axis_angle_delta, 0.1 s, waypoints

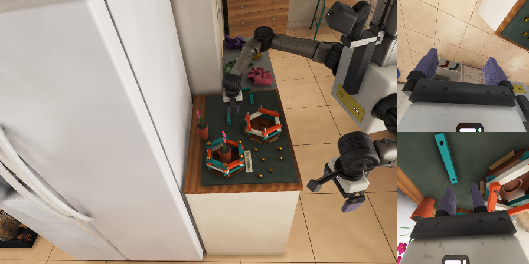R 576 -214 114, 0 0 -100, -98 20 0, 33. L 429 475 347, 0 0 -100, 0 -100 0, 94. Base. Camera 778 807 1036, 1 -70 -71, -98 15 -15

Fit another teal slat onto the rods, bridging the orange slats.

right position: 1.9 -2.9 -2.7; rotation: -0.36 0.15 0.92 0.7
left position: 0.0 0.0 0.0
base: 0.0 0.0 0.0
